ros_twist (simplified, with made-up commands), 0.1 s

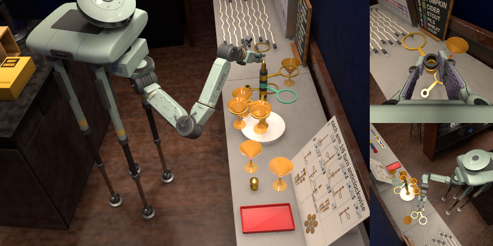R 715 264 1051, 34 76 -56, 91 -41 0, 29. Base. Camera 1134 -1266 2209, -35 62 -70, 92 38 -12

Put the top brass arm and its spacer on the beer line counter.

twist: {linear: {x: -0.043, y: 0.113, z: -0.211}, angular: {x: -0.01, y: 0.00, z: -0.08}}
gripper: {position: 0.000}
cmd_vel: {linear: {x: 0.000, y: 0.000}, angular: {z: 0.00}}
